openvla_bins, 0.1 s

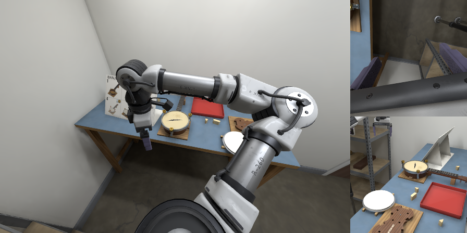R -104 66 441, 0 76 65, 22 64 -74, 110. Base. Camera 598, 0 -75 -66

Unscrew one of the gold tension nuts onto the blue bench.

133 126 139 130 160 155 255 128 128 128
